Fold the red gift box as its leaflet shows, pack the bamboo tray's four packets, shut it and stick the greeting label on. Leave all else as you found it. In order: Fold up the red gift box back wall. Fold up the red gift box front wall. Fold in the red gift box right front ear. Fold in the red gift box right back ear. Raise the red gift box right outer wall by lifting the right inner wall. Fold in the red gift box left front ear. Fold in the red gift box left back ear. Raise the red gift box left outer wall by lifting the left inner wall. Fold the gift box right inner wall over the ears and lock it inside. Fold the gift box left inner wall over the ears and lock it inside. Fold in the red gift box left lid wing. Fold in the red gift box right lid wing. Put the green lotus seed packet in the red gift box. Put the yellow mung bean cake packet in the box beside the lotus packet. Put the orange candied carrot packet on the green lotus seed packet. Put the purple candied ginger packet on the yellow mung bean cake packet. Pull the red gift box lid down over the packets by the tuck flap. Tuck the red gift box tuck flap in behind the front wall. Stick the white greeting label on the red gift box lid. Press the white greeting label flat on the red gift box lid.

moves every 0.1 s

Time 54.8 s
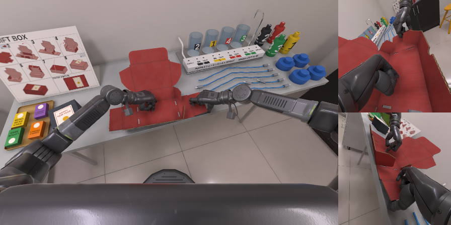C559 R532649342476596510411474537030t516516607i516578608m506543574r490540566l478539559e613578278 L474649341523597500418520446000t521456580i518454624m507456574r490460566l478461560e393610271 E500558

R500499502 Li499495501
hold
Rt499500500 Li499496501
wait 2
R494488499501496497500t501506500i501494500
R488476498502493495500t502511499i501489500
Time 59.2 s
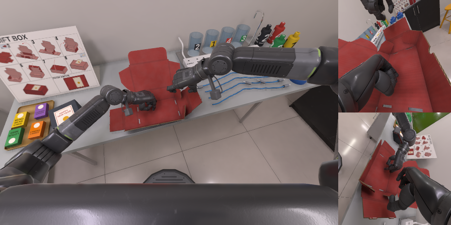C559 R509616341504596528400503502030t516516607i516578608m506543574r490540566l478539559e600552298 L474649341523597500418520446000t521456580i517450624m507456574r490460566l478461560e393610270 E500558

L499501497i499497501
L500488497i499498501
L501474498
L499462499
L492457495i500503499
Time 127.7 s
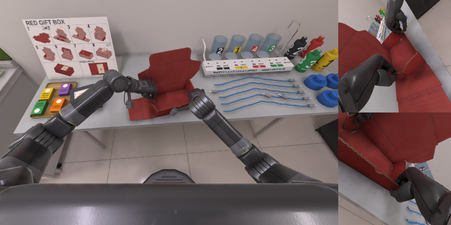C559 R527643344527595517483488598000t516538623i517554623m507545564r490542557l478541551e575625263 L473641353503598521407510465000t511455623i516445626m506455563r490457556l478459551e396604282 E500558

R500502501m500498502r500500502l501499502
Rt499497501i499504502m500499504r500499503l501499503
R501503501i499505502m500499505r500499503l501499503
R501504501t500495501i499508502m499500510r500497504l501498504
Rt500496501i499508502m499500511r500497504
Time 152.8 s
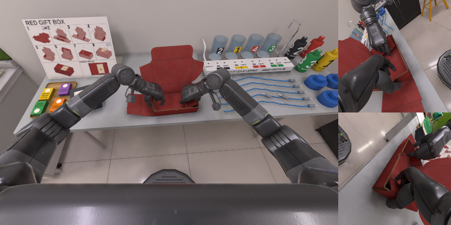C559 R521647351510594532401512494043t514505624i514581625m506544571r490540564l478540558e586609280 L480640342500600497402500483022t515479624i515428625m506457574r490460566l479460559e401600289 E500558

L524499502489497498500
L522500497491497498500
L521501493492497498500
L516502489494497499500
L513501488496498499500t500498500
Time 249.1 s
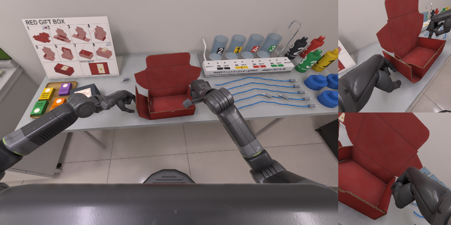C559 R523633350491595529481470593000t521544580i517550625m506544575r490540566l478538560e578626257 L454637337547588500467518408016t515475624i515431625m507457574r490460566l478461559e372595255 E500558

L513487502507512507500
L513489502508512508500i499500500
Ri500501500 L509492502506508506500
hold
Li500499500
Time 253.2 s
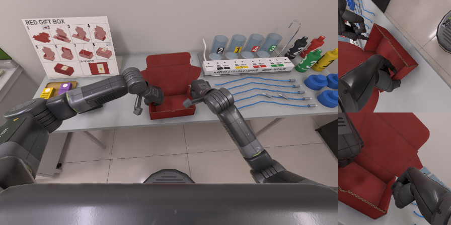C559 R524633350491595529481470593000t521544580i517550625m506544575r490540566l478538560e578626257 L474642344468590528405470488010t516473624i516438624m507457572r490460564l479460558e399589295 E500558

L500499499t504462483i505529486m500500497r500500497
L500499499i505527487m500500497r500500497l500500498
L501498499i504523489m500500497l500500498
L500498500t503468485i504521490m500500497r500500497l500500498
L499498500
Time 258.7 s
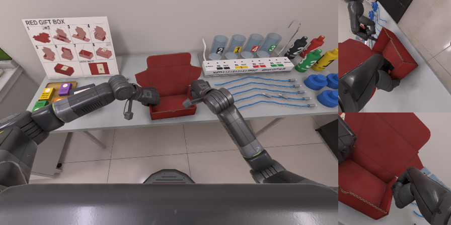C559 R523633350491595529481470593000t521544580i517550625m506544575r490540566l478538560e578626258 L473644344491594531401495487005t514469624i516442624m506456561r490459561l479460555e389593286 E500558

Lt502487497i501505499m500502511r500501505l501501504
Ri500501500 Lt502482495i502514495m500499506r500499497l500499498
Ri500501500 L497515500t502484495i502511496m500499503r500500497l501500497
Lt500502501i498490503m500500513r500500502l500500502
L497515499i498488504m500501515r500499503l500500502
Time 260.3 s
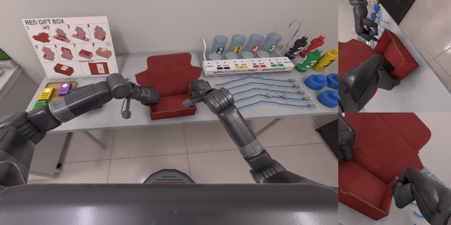C559 R523633350491595529481470593000t521544580i517549625m506544575r490540566l478538560e578626257 L473642344493595530401497487009t515469625i515437625m506452586r490459566l479461560e388592285 E500558

Ri499504501 Lm500503494
Ri499505501 Lm500503492
Lm500503491
Lm500502493
Ri499505501 L501500501m500502496
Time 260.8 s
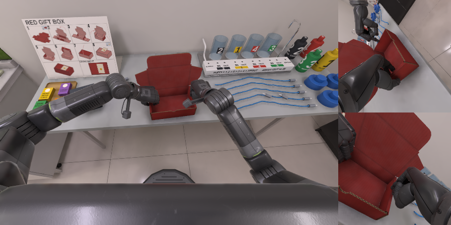C559 R523633350491595529481470593000t521544580i517549625m506544575r490540566l478538560e578626257 L473641344493595530401497487007t515469625i515438625m506456577r490459566l479461560e388592285 E500558

L501500501m500501497
L501500501
Ri499505501
Ri499506501 Lt500499499
Lm501500499
Lt501502499i500497500
L500498500t500508499i499492500
Ri499506501 L500496500t500515499i499487500m500501500
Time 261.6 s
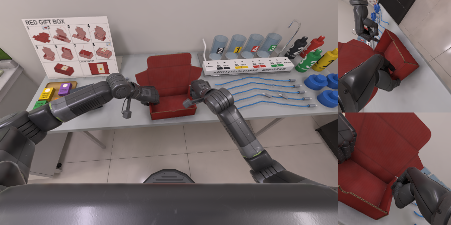C559 R523633350491595529481470593000t521544580i517550625m506544575r490540566l478538560e578626257 L473641344493595530401497487010t515471624i515436625m507456573r490459566l479461560e389592285 E500558

L500491501t500517500i500483500m499500501
Ri499507501 L501486501t500518501i500482500
L501480501t500514501i500485500
L501476500
L500473500
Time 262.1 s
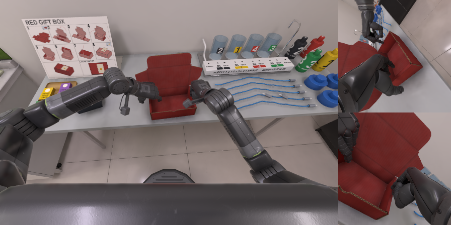C559 R523633350491595529481470593000t521544580i517550625m506544575r490540566l478538560e578626257 L473634344493595531401497487045t515494625i515412625m506456574r490459566l479461560e388589287 E500558

L499471500499498500500
R501503500 L492474497493488496500
R501499500 L484478493487477492500
R501493500 L478481490483470490500
R500485500 L477482489482468490500e481490485
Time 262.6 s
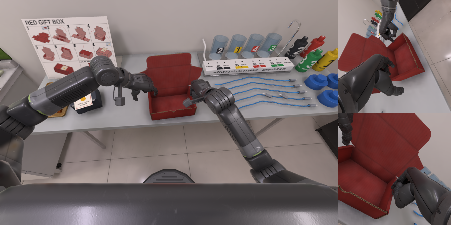C559 R524632350491596528481471594000t521544580i517552626m506544575r490540566l478538560e578626258 L468622341495599515407501463047t515496624i515411625m506456574r490459566l479461560e383585284 E500558

R498476498i500502500 L476484492482468489500
R496472496i500497499 L475488498482469488500
R494472495i501497499 L472495509483471485500
R493476494i500498500 L469500518484472481500
R494485496i500501501 L470504527485473479500
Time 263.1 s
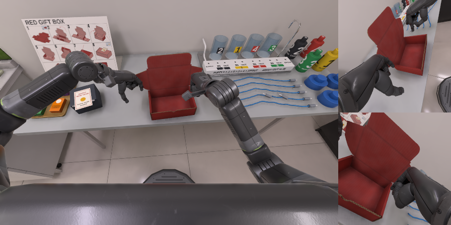C559 R521620348491596528481471594000t521544580i518547624m506544575r490540566l478538560e576624264 L456618341518598488438502422047t515496624i515411625m506456574r490459566l479461560e375582276 E500558

Ri500501500 L472506532485473478500
L480507538488474476500
L487507542491474474500
L493507544493475473500
L495506542494476475500
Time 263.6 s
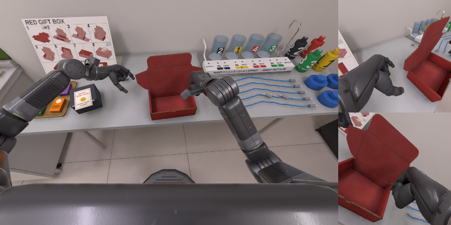C559 R521619348491596528481471594000t521544580i518545624m506544575r490540566l478538560e575624265 L448621360562577487478501402047t515496624i515411625m506456574r490459566l479461560e377589273 E500558

L498504528496484484500
L500501512499493493500
hold
hold
hold
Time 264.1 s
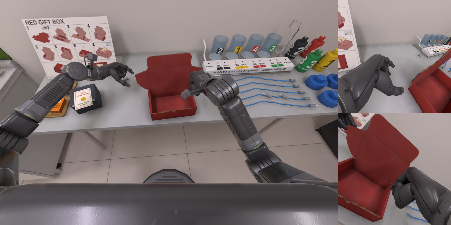C559 R521619348491596528481471594000t521544580i518545624m506544575r490540566l478538560e575624264 L448622368574567494492500400047t515496624i515411625m506456574r490459566l479461560e380592274 E500558

hold
hold
R502499499 L502498498
hold
R502499499
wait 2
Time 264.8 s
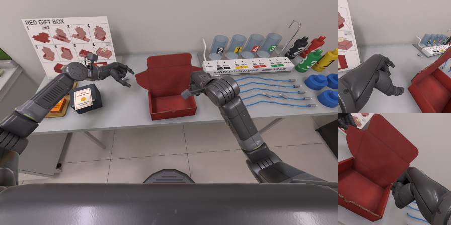C559 R521619348491596528481471594000t521544580i518545624m506544575r490540566l478538560e576624264 L448622367574567494492500400047t515496624i515411625m506456574r490459566l479461560e380592274 E500558

R496500497499487497500
R491501495497473494500
R488501494496465491500
R487501494496464491500
R486501494496464491500
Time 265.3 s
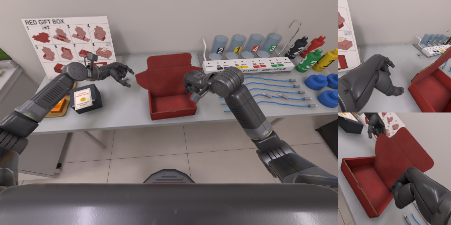C559 R516620345492598519438481576000t521544580i518545624m506544575r490540566l478538560e583617271 L448622367574567494492500400047t515496624i515411625m506456574r490459566l479461560e380592274 E500558

R486502494497464492500
R485504494499464492500
R483506494501465493500
R482507494503464493500e491488520
R482507495503464493500e487489521
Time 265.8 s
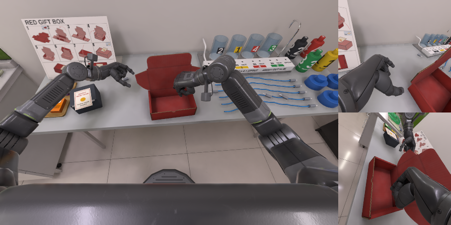C559 R508623343496599515404492527000t521544580i518545624m506544575r490540566l478538560e584609281 L448622367574567494492500400047t515496624i515411625m506456574r490459566l479461560e380592274 E500558

R483507495503464492500e484488522
R485506496503467493500
R490504497502478495500
R496501498501490498500
hold
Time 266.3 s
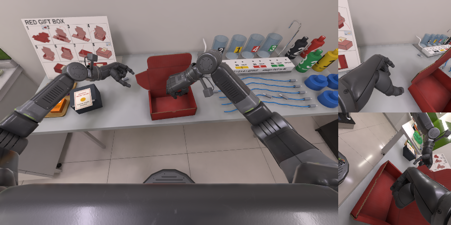C559 R503626342499599517401500489000t521544580i518545624m506544575r490540566l478538560e579604289 L448622367574567494492500400047t515496624i515411625m506456574r490459566l479461560e380592273 E500558

hold
hold
Rt500501502i499505502
Rt499499517i497519505
Rt497482538i497536505
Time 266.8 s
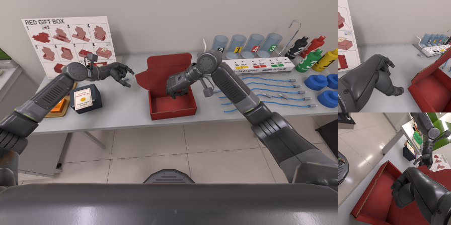C559 R503626342498599517401500489000t520544589i516556627m506544575r490540566l478538560e579604289 L448622367574567494492500400047t515496624i515411625m506456574r490459566l479461560e380592273 E500558

Rt495453541i498546501
Rt496449527i500543496
Rt497460508l501501500
Rt499481498
hold
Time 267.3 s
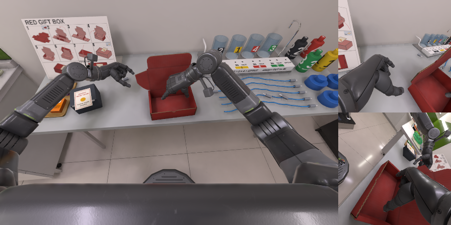C559 R502626342498599517401500489070t515490624i515605624m506544575r490540566l479539560e579604289 L448622367574567494492500400047t515496624i515411625m506456574r490459566l479461560e380592274 E500558

hold
R498505498t500509501i500494502
R496511498t500511501i500489501
R494519498t500514501i500489501
R495522498t500505500i500490500
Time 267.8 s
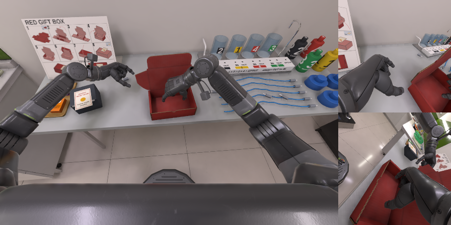C559 R501631342498599517401500489053t515501625i515594625m506544575r490540566l479539560e578606288 L448622367574567494492500400047t515496624i515411625m506456574r490459566l479461560e380592274 E500558

R496524498t500505500i500496500
R498524499t500505500i500495500m500500499
R500524499t500515500i500487500m500500497r500500498l500500498
R501521499t500503500i500497500m500500499r501500500l500499500
R501513499t500497500i500502500m500500501
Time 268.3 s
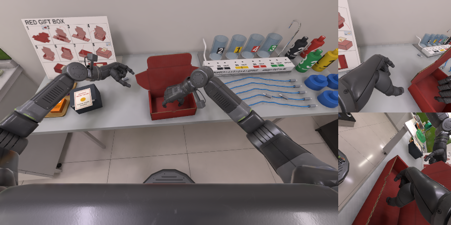C559 R500643341498599517401500489038t515510625i515584626m506544573r490540565l479539559e576610285 L448622367574567494492500400047t515496624i515411625m506456574r490459566l479461560e380592274 E500558

R501504499r500500501l500500501
R501500499m500500501
hold
hold
R500506499
R500512499500501500500 L503499500500499499500
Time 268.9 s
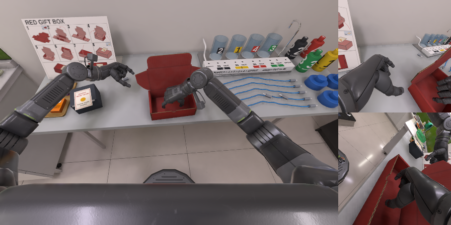C559 R500644342498599517401500489047t515504625i515589625m506544574r490540566l478539560e576610284 L448622367574567494492500400047t515496624i515411625m506456574r490459566l479461560e380592274 E500558

R500516499 L513502510500498494500
R500513499 L524505519500497490500
R501510499 L536505520499497490500
R502509500 L538502513
R502510500i500502500 L527501498500499498500e506502505
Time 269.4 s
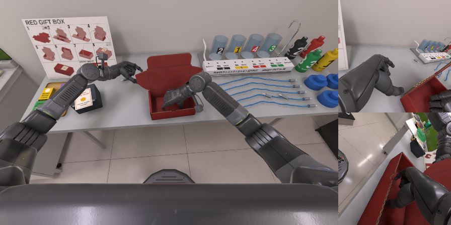C559 R499648342498598518401500490047t515504624i515588625m506544574r490540566l478539560e575612284 L460623374581558496496500400047t515496624i515411625m506456574r490459566l479461560e389598280 E500558

Rt500501500 L511500485
L503500478
Ri499502500 L505501477
L510502480
Ri499503500 L514502483t500505500
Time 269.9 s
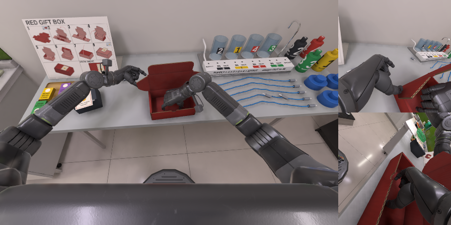C559 R499648342498598518401500490048t515503624i515588625m506544574r490540566l478539560e575612284 L464623366582558498497500400041t513490625i515411625m506456574r490459566l479461560e384597275 E500558

Rt500502500 L518502487t502508500
Ri500504500 L520501491t503509500
L521500496t504510499
Rt500503500i500505500 L520499501t504509499
L519497506t504505499
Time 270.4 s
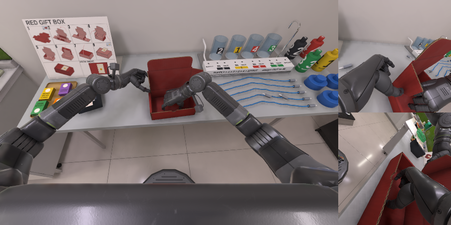C559 R499648342498598518401499490047t515504624i515588625m506544574r490540566l478539560e575612284 L472624362582558497496500400050t514498624i515411625m506456574r490459566l479461560e386599276 E500558

L518496510
L517496514t504500500
Rt500502501i500505500 L515497517t504499501
L511498519t504497501
L508500519t503496501
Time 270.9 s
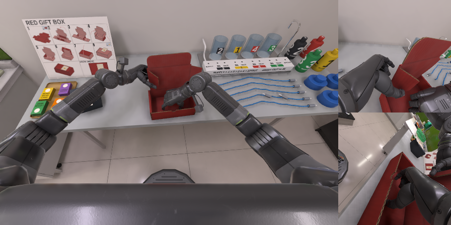C559 R499648342498598518400500490048t515504624i515590626m506544574r490540566l478539560e575612284 L479622368582558497496500400053t515502624i515411625m506456574r490459566l479461560e393600282 E500558

L506501518t503494501
Rt500505500i500498500m500500499 L503501514t502493501
Rt501512500i501490500m500500497r500500498l501500498 L499500499t501493501
Rt501519499i501482500r500500497 L494499483t500493500
Rm500500497l501501497 L488500475t500494500
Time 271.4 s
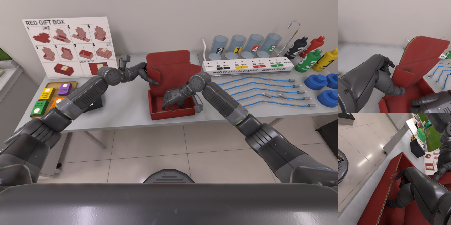C559 R499648342498598518400500490046t515506624i515589625m506544572r490540564l479539558e575612284 L479622370582558497496500400048t517496625i515411625m506456574r490459566l479461560e394600283 E500558

Rt501514500i501486500m500500497r500500497 L481502477t499495500
Rt501504500i501493500m500500497r500500497l501500497 L476502485e478493483
Rt501498501i501498500m500500497l500500498 L474502493t498498500e481491487
Rt501495500i501501500m500500497r500500497l500500498 L476501502t499501500
Rt501494500i501503500m500500497r500501498l500501498 L482500506t499503500
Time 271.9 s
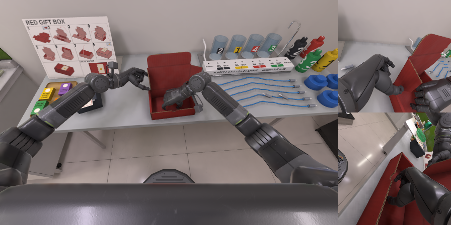C559 R499648342498598518400500490033t514515624i514582626m506544568r490540560l479540555e575612284 L469623363582558497496500400043t516492624i515411625m506456574r490459566l479461560e385598276 E500558

Rt501493500i501504500m500500499l500501499 L489499507
Rt501492500m500500501r500501501l500500501
Ri501505500m500500503r500500502l500499502 Lt500501500
Rt501491501m500500504r500500503l500499503
Ri500505500
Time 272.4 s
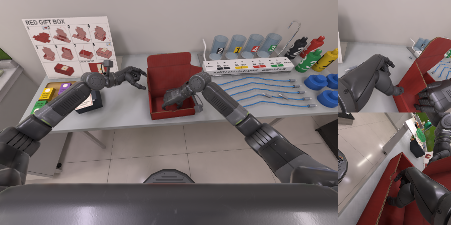C559 R499648342498598518400499490035t514513624i515583625m506544569r490541561l478540556e575612284 L466623365582558497496500400046t515495625i515411625m506456574r490459566l479461560e384597275 E500558

Ri500505500m500500503r500500502l501500502
Rr500500502
L501501502
Ri501505500m500500501l500500501
hold
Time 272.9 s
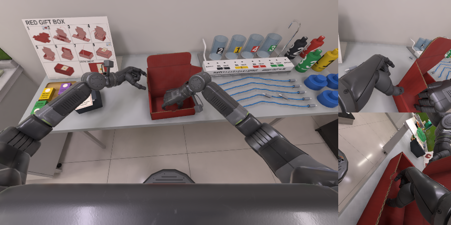C559 R499648342498598518400500490041t514508625i514584625m506544572r490541564l479540558e575612284 L466623365582558497496500400046t515495625i515411625m506456574r490459566l479461560e384597276 E500558

hold
R502504499t501497500r500499501
R502497499 L498499498500500501500
R502487499 L486496488500503506500
R501475499m500500501 L474492475501507512500
R500464498i500502500m500500502r500500501l500500501 L474488467503513518500
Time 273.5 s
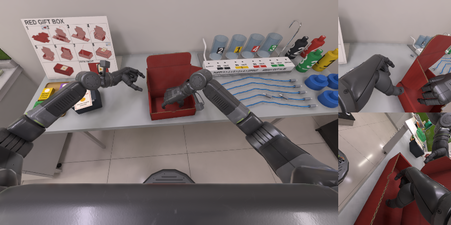C559 R499644342499599517400500490046t515505625i515588625m506544573r490540565l479540558e576610284 L460623360577563494493500400046t515495625i515411625m506456574r490459566l479461560e380594272 E500558

R500459497 L482487465505519522500
R504462497t500499500 L496488466506524525500
R511469498499501500500 L506490469507525525500
R527475502496509501500 L514491470511526524500
R542480506493517502500 L518493471514527521500
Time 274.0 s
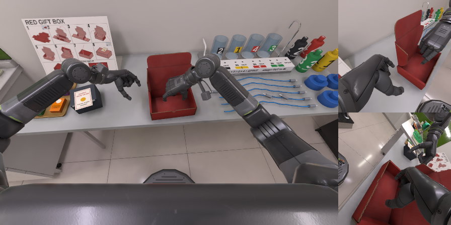C559 R503628341499599516400500494047t515504625i515589625m506544574r490540566l479540559e580605288 L457619345542589482457502410046t515495625i515411625m506456574r490459566l479461560e375584273 E500558

R552483508491523502500 L522494472515528519500
R554483508490524502500 L524495473516528519500
R554483509489524502500 L526496475516528519500
R552484510489524502500 L527497478516528518500
R547488515488524504500 L532497484516529514500e518498524
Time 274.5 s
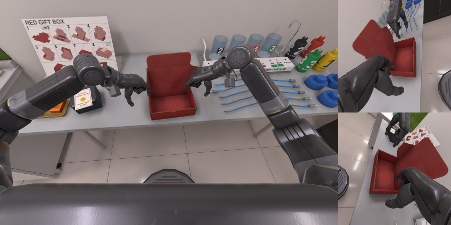C559 R528620345498600499406498533047t515504625i515589625m506544574r490540566l479540559e593601282 L466618333505600497419502441046t515495625i515411625m506456574r490459566l479461560e379583280 E500558

R542493520486524506500 L536498490515531510500
R534498526483524510500 L541502500513530506500
R528502531482525512500 L544507508510526504500
R520505535481525515500 L545514516506517502500
R514506537482525517500 L543520519
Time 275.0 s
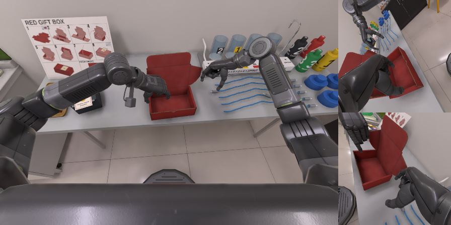C559 R544619357476594476427499569047t515504625i515589625m506544574r490540566l479540559e594599284 L485620335497599517402500482046t515495625i515411625m506456574r490459566l479461560e393585293 E500558

R505506539484524519500 L537530519
R498506540486524520500 L529538515
R494505542487524521500 L519547510
R492505539488522521500 L511549506
R493503526492515514500 L504535503
